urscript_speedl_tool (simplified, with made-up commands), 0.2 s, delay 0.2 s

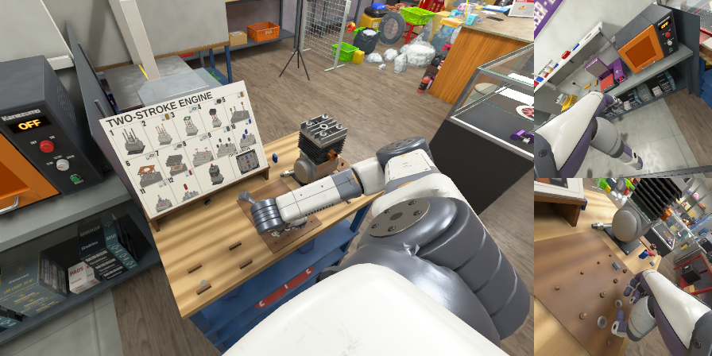R 64 665 408, 2 100 2, 67 -2 74, 16, tips 17 25 107, 17 68 108, 6 43 74, -10 40 66, -22 39 60. L -575 171 -158, 0 100 0, 70 0 -72, 96, tips 15 12 123, 21 -106 124, 4 -106 125, -13 -107 122, -28 -104 102. Base. Head -44 47. Camera 686, 0 73 68, 100 0 0

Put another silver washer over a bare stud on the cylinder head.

right: speedl(in_tool([-0.004, 0.002, 0.034, 0.00, 0.00, 0.00]), a=5)
right: rq_move(213)
right: set_thumb([0.000, 0.000, 0.000])
right: set_index([0.000, 0.000, 0.000])
right: set_middle([0.000, 0.000, 0.000])
right: set_ring([0.000, 0.000, 0.000])
right: set_little([0.000, 0.000, 0.000])
left: speedl(in_tool([0.000, 0.000, 0.000, 0.00, 0.00, 0.00]), a=5)
left: rq_move(0)
left: set_thumb([0.000, 0.000, 0.000])
left: set_index([0.000, 0.000, 0.000])
left: set_middle([0.000, 0.000, 0.000])
left: set_ring([0.000, 0.000, 0.000])
left: set_little([0.000, 0.000, 0.000])
set_base([0.000, 0.000, 0.00])
set_head([0.00, 0.00])
